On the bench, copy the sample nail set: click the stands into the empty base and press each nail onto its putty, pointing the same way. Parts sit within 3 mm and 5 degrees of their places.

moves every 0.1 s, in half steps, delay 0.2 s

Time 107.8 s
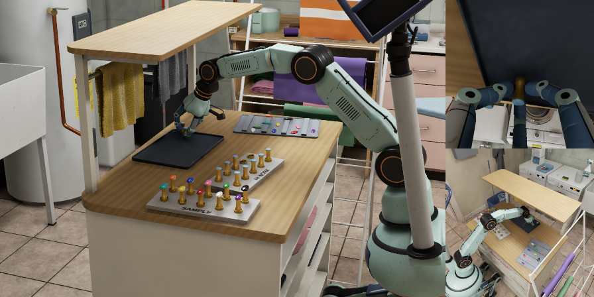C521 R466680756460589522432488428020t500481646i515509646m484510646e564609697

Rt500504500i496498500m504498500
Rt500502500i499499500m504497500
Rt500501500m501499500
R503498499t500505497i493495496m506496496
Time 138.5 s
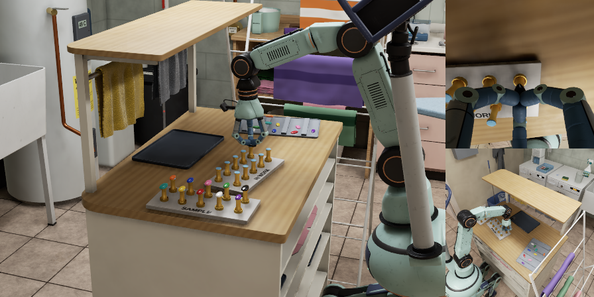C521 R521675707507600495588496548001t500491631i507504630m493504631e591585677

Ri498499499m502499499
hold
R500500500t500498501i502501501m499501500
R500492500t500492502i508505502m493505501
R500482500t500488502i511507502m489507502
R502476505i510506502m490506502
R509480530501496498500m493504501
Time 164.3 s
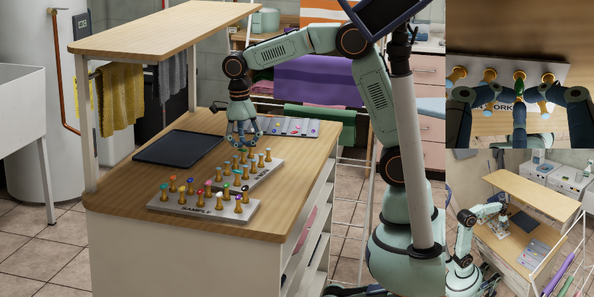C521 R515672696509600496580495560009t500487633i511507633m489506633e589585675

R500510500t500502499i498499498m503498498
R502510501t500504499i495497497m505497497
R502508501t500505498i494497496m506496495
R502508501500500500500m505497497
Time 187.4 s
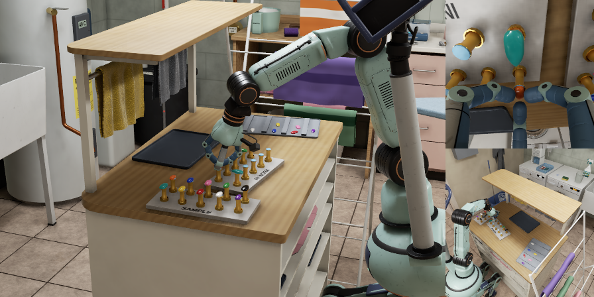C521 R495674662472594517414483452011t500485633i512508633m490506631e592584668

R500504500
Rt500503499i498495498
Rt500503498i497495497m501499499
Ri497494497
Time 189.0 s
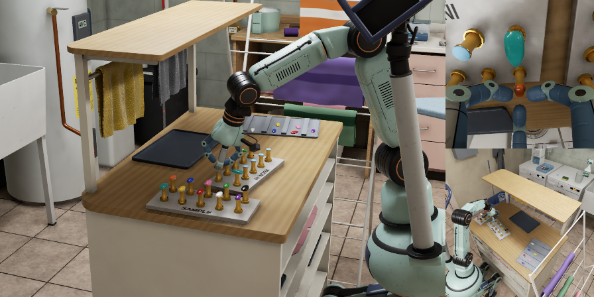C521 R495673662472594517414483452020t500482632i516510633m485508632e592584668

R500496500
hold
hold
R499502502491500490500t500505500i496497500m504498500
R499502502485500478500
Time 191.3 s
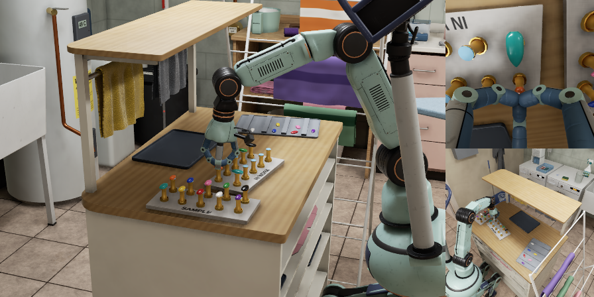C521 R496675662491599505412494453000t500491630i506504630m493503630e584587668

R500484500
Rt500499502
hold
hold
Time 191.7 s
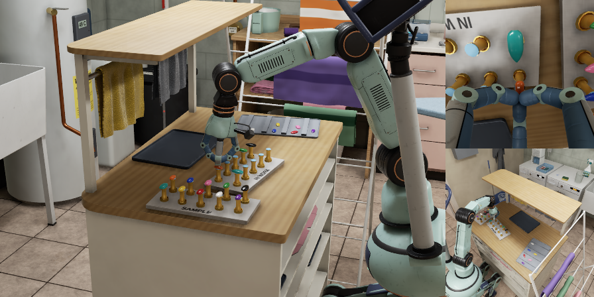C521 R496671662491599505412494453003t500490632i508504631m492505632e585587668

Rt500503502i498498500m502498500
hold
Rt500503502
Rt500503502i497499500m503499500
Ri497499500m503499500
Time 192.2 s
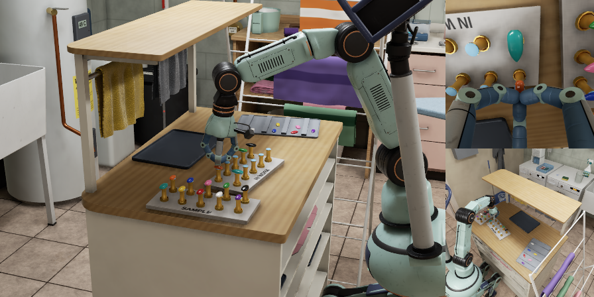C521 R496671662491599505412494453001t500492635i508504633m493504633e585587668

Rt500503501i497499500m503499500
Ri498498500m502498500
Rt500502500i498498500m502498500
Ri498498500m502498500
Rt500502500i498498500m502498500
Ri498498500m502498500
Ri498498500m502498500
R501498503498502499500t500502499i497498500m502498500
R503494514498516499500i497498500
R508490527497530501500t500502499m503498500
R512490542496536500500i497498500
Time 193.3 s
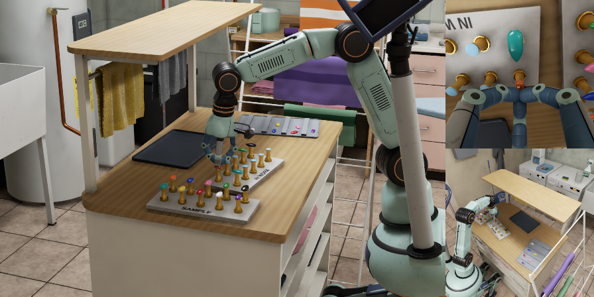C521 R496671662491599505412494454000t500493639i507504637m493504637e585587668

R515490557496538498500m503499500
R518492569496538498500t500502499i498499500m502499500
R521494577496538498500i498499501m502499501
R525496589496538498500t500502499m501499501
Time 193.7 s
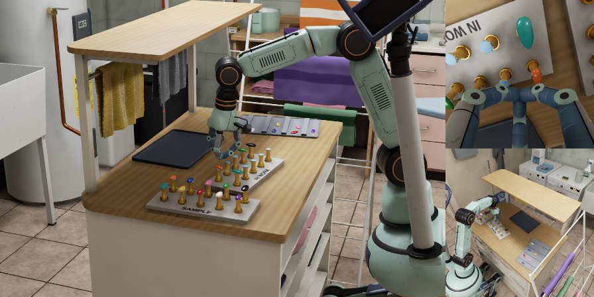C521 R498669669492600504404493475000t500492639i507504638m493504639e587586670

R526498596498538499500t500501500i499499501
R526500601498538499500t500501501i500500501m500500501
R528502606498538499500t500500502i500500501m500500501
R528504606498536499500t500499503i500500501m500500501
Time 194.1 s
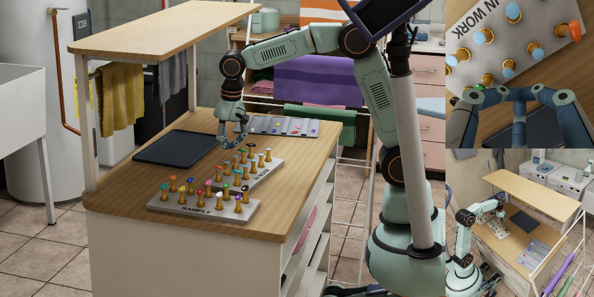C521 R503668690494600502400494507000t500492640i507504640m493504641e590585673

R528506606498534499500t500498503i500500501m500500501
R530506607499534497500t500497503i500500501m500501501
R530506607499534497500t500496503
R529508609501534498500i501501502m499501502
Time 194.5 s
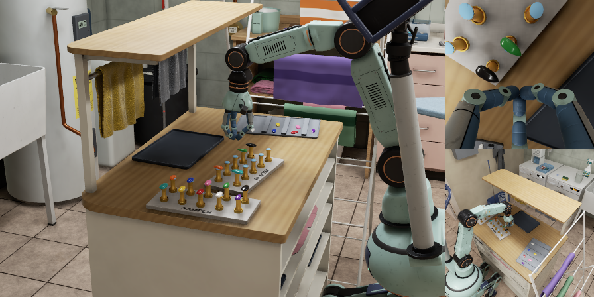C521 R509669713495600501406495534002t500490644i508504642m492504642e589586678

R529508609501536498500
R529506604499536497500i501501501
R527508603498536499500i502501502m498501502
R526510601500538500500
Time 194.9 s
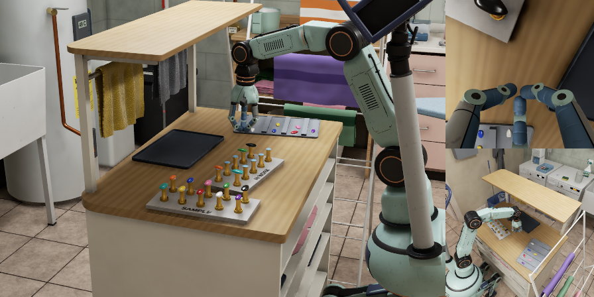C521 R515670734496600501417496555006t500487647i508505643m491505644e586589686

R526510596501538498500
R524510586499538497500i502501501m499501501
R519510576499536497500i501501501m499500501
R518512564501534498500
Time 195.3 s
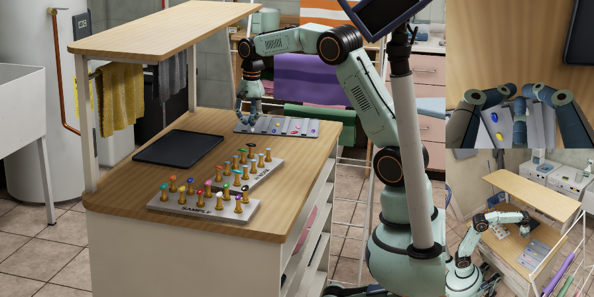C521 R522672759498600500438499579009t500487647i510506646m489506646e582595697

R516514555501532498500
R510516542501520498500
R509518530
R504514515
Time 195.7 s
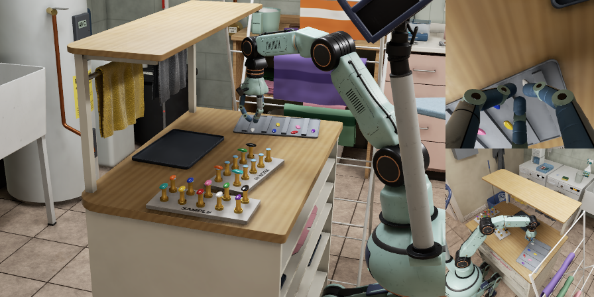C521 R526675774499600499461500592011t500486647i512507646m488507647e579602707

hold
hold
hold
R498504499500474500500
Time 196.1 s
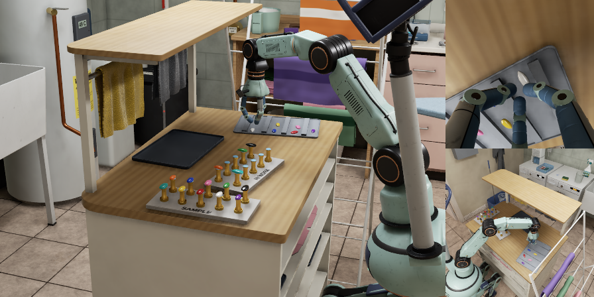C521 R527678778500600500464500593011t500486647i512507647m488507647e579604710

R497508501500446500500
R497512501500438500500
R497512501500438500500
R496510500500438500500
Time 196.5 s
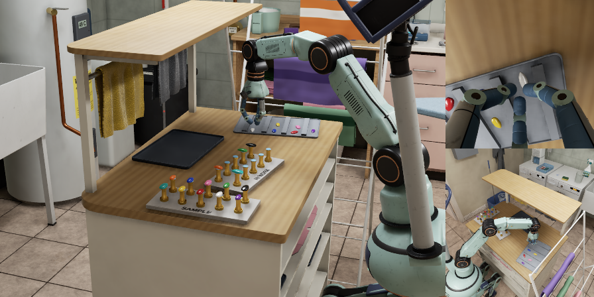C521 R526679778500600500441500581011t500486647i512507647m488507647e579605710

R496510500500438500500
R497512501500438500500
R497512501499440502500
R497512501499450502500
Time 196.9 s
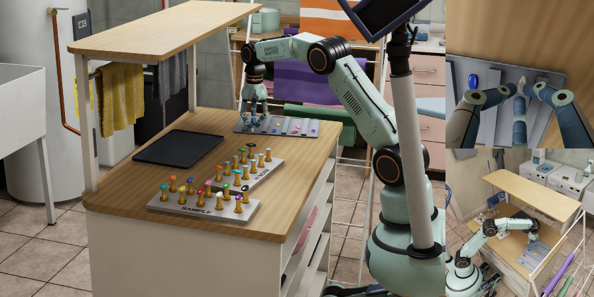C521 R526681778500600500411500545011t500486647i512507647m488507647e578605711

R497512501500466500500
R498508499500482500500
hold
R507504499i501500501m500501500
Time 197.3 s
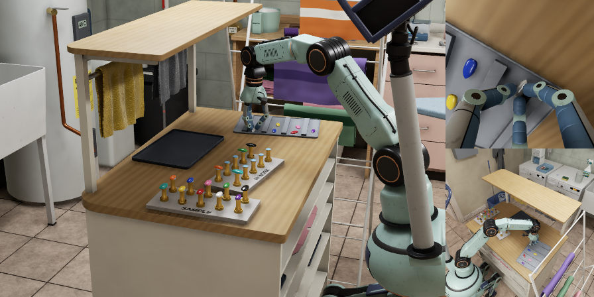C521 R525684779500600500401500514011t500486647i511507646m488506647e577606711

R510502498m501502499
R507496499
R502488501501494498500
R502490501500462500500m500500501
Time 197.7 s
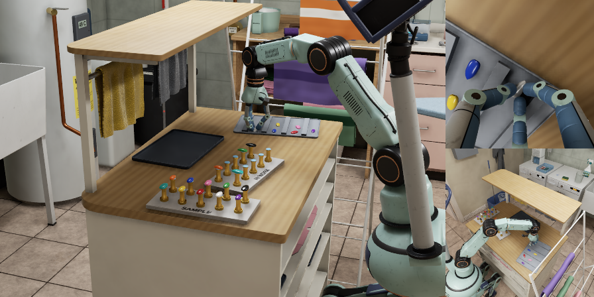C521 R526684778499600500401500513011t500486647i512507647m488507647e578605711

R501498498500428500500m499499501
R503500499500410500500
R500500500500408500500
R500500500500410500500
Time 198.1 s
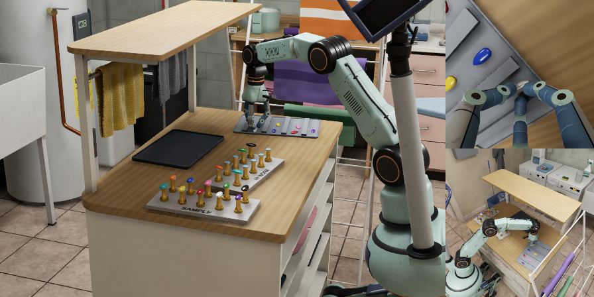C521 R526682778500600500403500476012t500486647i512507647m488507647e578605711

R503502499500416500500
R503508499500446500500
R500514500500482500500
R500512500
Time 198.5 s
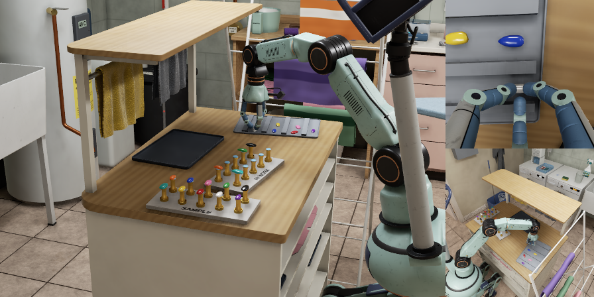C521 R527683778500600500436500423012t500486647i512507647m488507647e578605710

R500504500500504500500
R503502499500524500500
R503502499500546500500
R503500499500558500500t500499500i499500499
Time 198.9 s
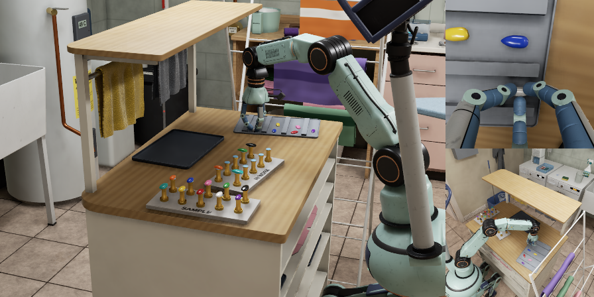C521 R527684778500600500438500421011t500487647i512507647m488507647e578605711

R503502499500560500500m501499499
R501502498500558500500i499501499
R499500497500556500500
R498500499500558500500t500501500i499501500
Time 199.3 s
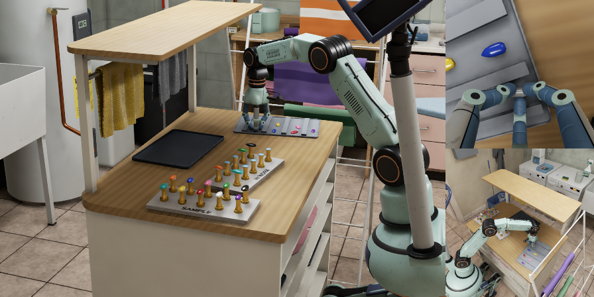C521 R527684778500600500412500452011t500486647i512506647m488507647e579605710

R497500501500560500500i499501501
R499500502500558500500t500502500
R500500504500558500500m501499500
R501500507500558500500i500499500
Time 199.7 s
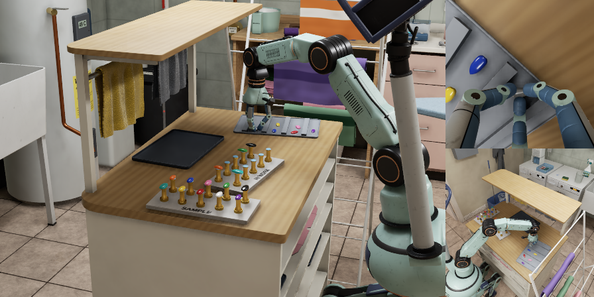C521 R527684778500600500400500494011t500486647i512507647m488507646e579604710

R501502507500558500500
R504502506500558500500t500499500i500498499m502499500
R506502507500560500500i501499499
R506502507500558500500t500498500i501500499
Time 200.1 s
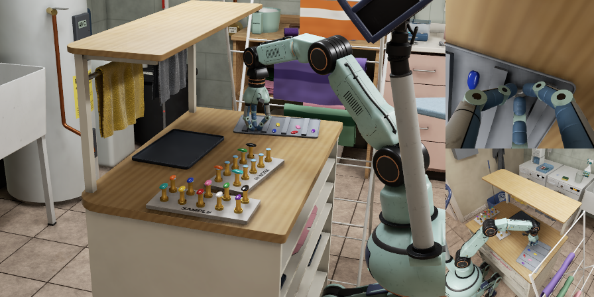C521 R527684779500600500410500543010t500487647i512506647m488507647e578605711

R506500507500554500500
R503500503500532500500
R501500503500512500500t500501500i498501501m499501500
R500496500t500502500m497501500
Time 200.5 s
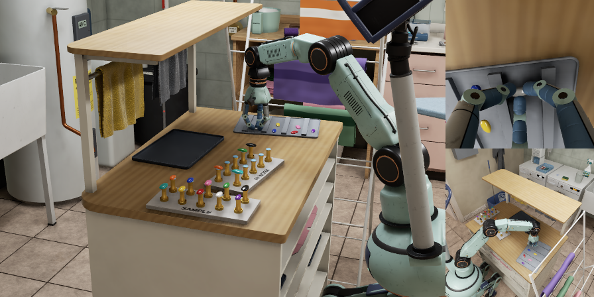C521 R529684780500600500434500575012t500485647i513506646m489506647e579605712

R500488500t500503500i496501500
R500480500t500501500
R503478499i499500500m501500500
R512480497500510500500t500499500i501500500
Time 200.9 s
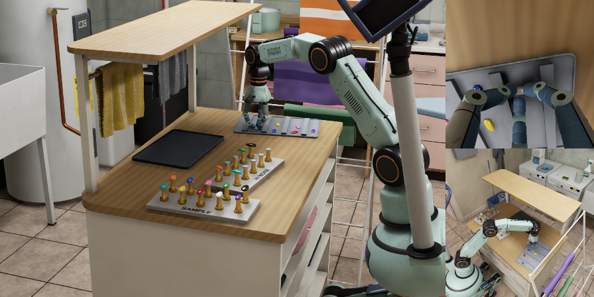C521 R529683780500600500436500577011t500488647i511507647m487507647e579605711

R524484495500520500500
R536490492500526500500
R544494489500528500500
R547496488500528500500
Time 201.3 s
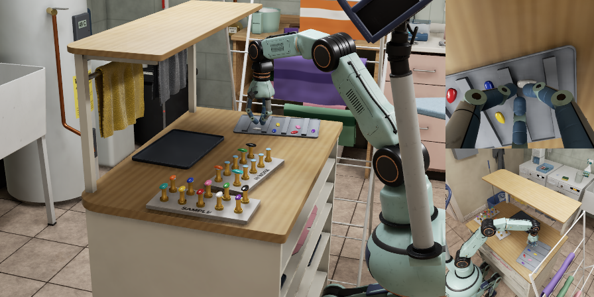C521 R532679780499600500444500583011t500487647i511507647m488507647e581603710

R544496489498526499500
R536498492498522499500
R526498496501518498500
R514498497
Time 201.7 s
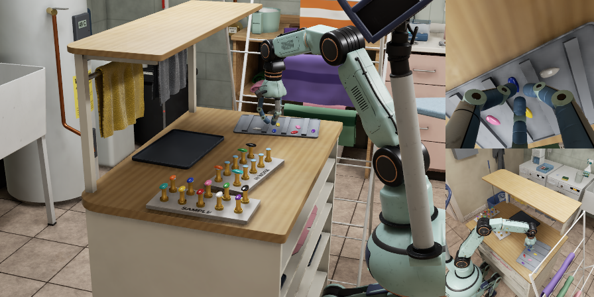C521 R541678777499600500460500592011t500487647i511507647m488507647e586597705

R505500498500502500500
R500500500
hold
R498502499
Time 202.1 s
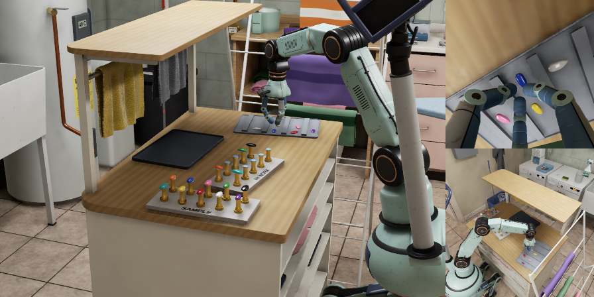C521 R545678777500600500468500595011t500487647i511507647m488507647e588595704

R498512499
R499522502
R499524502500502500500
R498522499
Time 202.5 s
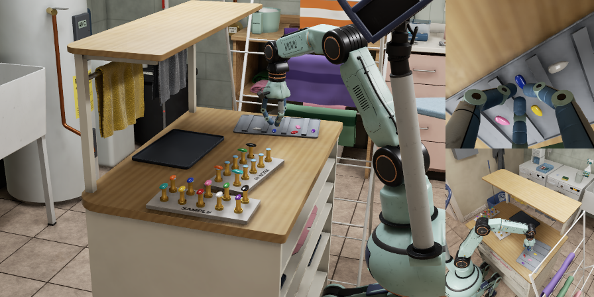C521 R545679777500600500468500595011t500487647i511507647m488507647e587596704

R498516499
R500512500
R500508500
R500504500500496500500
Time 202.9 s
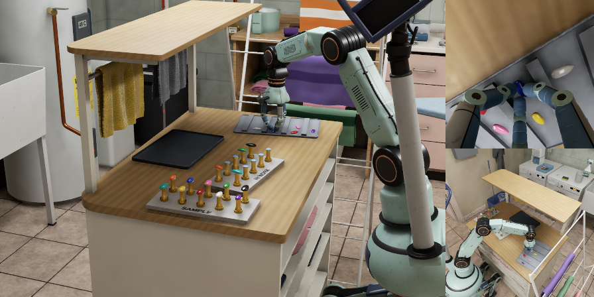C521 R544684777500600500468500595011t500487647i511507647m488507647e587596705

R502500501500476500500t500499500
R502500501500454500500
R504500500500444500500i501499500
R504500500500442500500
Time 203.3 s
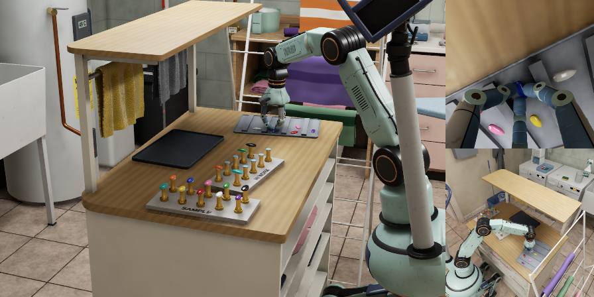C521 R545684777500600500457500590011t500486647i511507647m488507647e586597705

R502500501500442500500
R499500502500442500500
R497500503500444500500
R497500503500442500500
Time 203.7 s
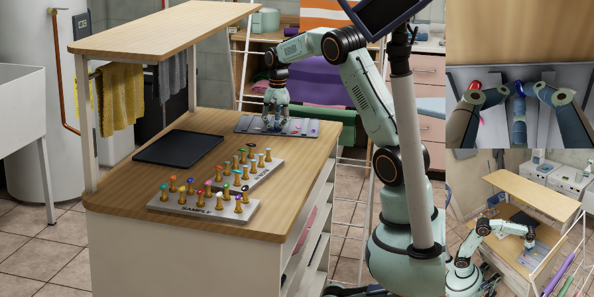C521 R545684777500600500422500563012t500486647i512506647m488507647e587596705

R499502502500442500500
R499500502500442500500i499500500
R501500503500442500500
R501500503500442500500
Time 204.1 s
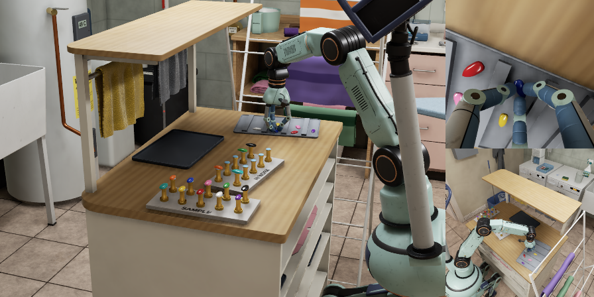C521 R545684777500600500403500523012t500486647i512506647m488507647e586597706

R502500501500442500500
R504500502500444500500i499501499
R504500502500444500500i500501499
R504500502500448500500i500502499
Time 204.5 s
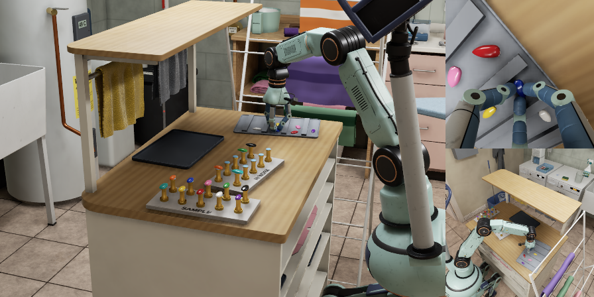C521 R545684778500600500401500485012t500486647i512507647m488507647e586597706

R504500500500466500500i501500500
hold
R500494500i500499501
R497488501
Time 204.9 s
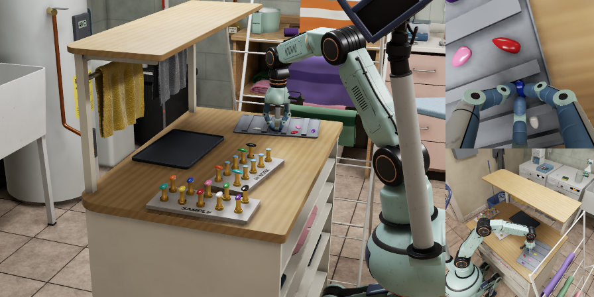C521 R546684778500600500413500451012t500486647i512508646m488507647e587597706

R500482500
R500478500500504500500
R502482505500522500500
R502488512500540500500
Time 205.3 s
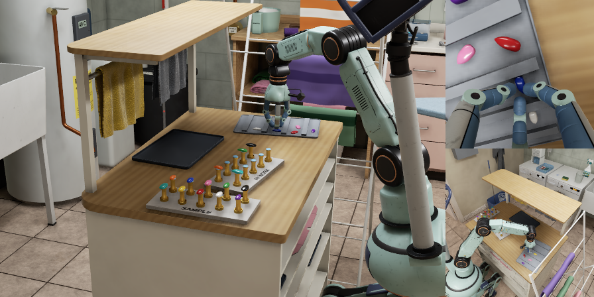C521 R546681778500600500413500451012t500486647i512507647m488507647e587596705

R502492516500554500500
R504496517500560500500
R505498519500562500500
R507498520500562500500
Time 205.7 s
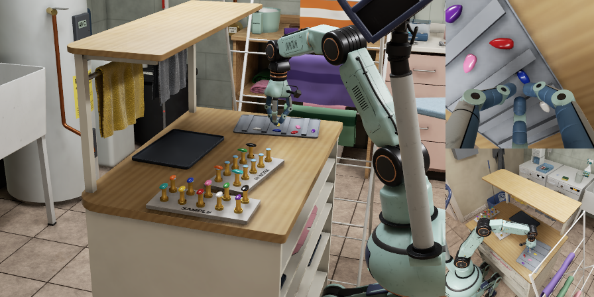C521 R546679781500600500402500482012t500486647i512507647m488507647e587597706

R506498522500562500500
R505498524500562500500
R505498524500562500500
R507500525500562500500
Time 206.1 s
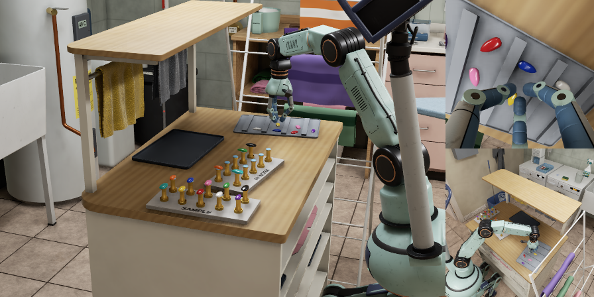C521 R547678785500600500404500529012t500486647i512507647m488507647e587599710

R505500524500562500500
R506500522500562500500
R505500519500560500500
R505498519500558500500
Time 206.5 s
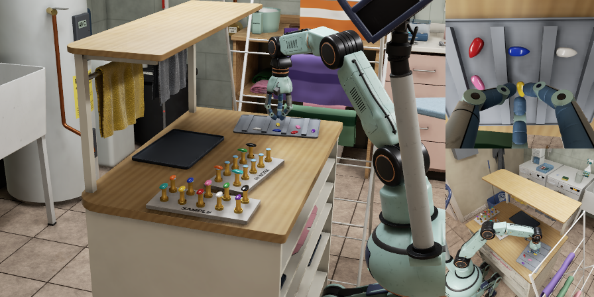C521 R548678791500600500428500569012t500486647i512507647m488507647e587602714

R503498512500536500500
hold
R500500500500502500500
hold
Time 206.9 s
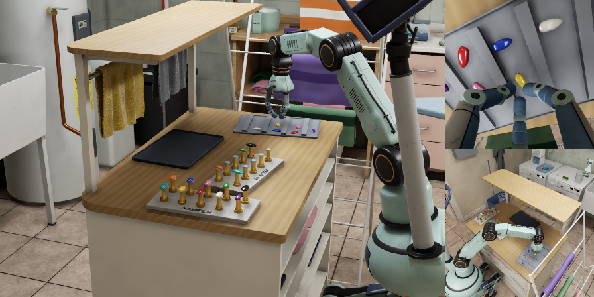C521 R549678794499600500455500589012t500486647i512507647m488507647e587604717

R500500500
R500500500
R499510497
R499522497
R500526500
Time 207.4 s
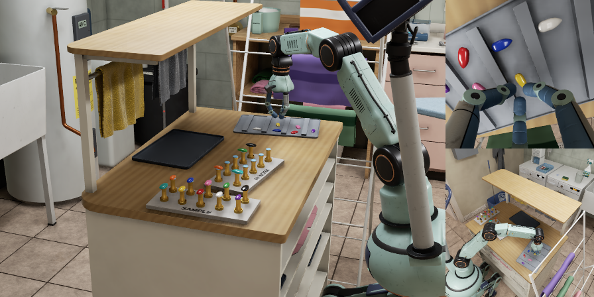C521 R549678794500600500455500589012t500486647i512507647m488507647e587604717

R500522500
R500518500
R500512500
R500506500
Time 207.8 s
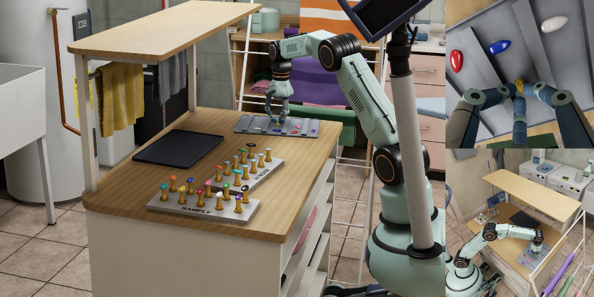C521 R549682794500600500455500589012t500486647i512507647m488507647e586605717

R500502500500494500500
R497502501500474500500
R497502503500452500500
R497500503500442500500t500501500
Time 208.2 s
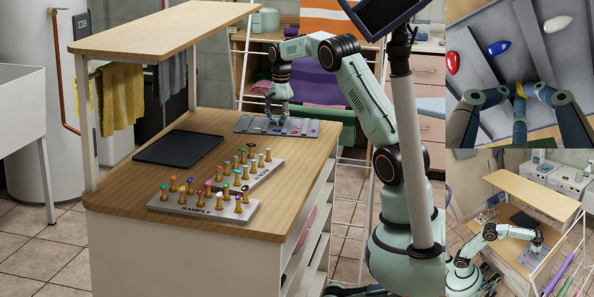C521 R549684793500600500453500588012t500486647i512507647m488507647e586605717

R495500502500440500500i500500499
R496502500500438500500
R497502501500440500500
R499500502500440500500
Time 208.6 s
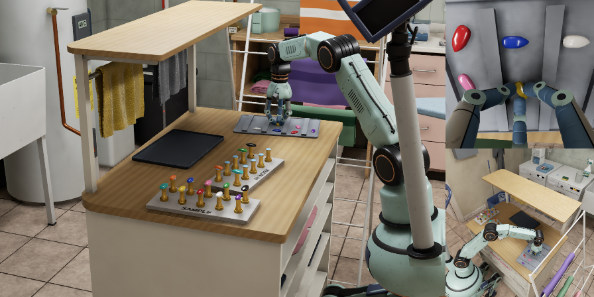C521 R548684794500600500422500563011t500486647i512507647m488507647e586606718

R498500504500440500500t500499500i499499500m500500499
R499500502500440500500
R502500501500440500500
R502500501502440501500
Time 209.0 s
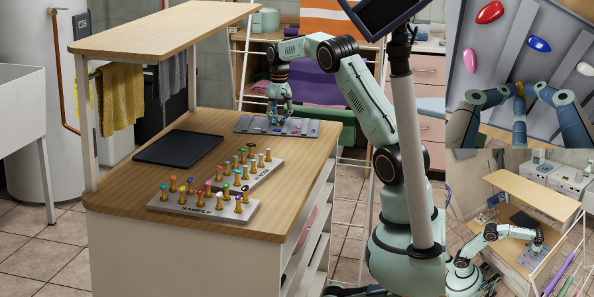C521 R548684794500600500402500522011t500487647i512507646m488507647e586606718

R501500503500440500500t500501500i499499501m501501501
R504500502500440500500m502501501
R506500502500446500500m501500501
R504500500500466500500
